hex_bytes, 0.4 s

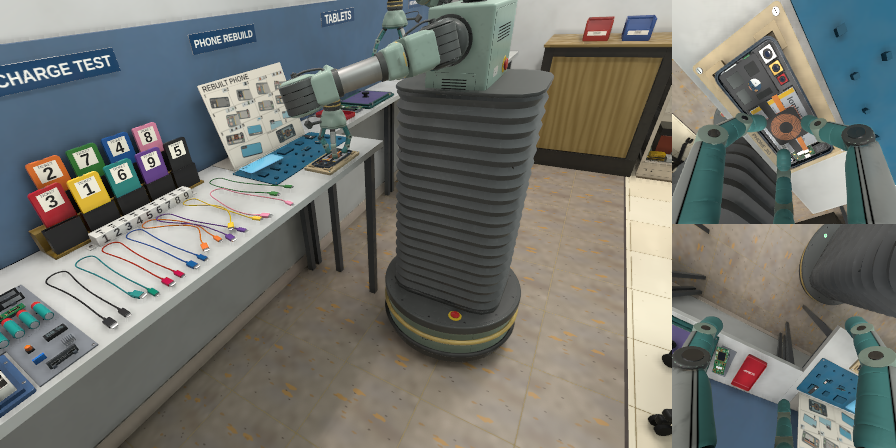R 216 229 1583, 0 100 0, -54 0 -84, 142, tips 0 -82 147, 71 41 147, -71 41 147. L -40 475 1212, 0 100 0, -83 0 55, 46, tips 0 30 146, 27 -16 146, -27 -16 146. Base. Camera 1310, -4 54 84, 100 8 0

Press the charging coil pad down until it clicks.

8008008008008008000008008008008008008008008008007FC7FF7BD800800800AC7800800800800800800800800800800800800
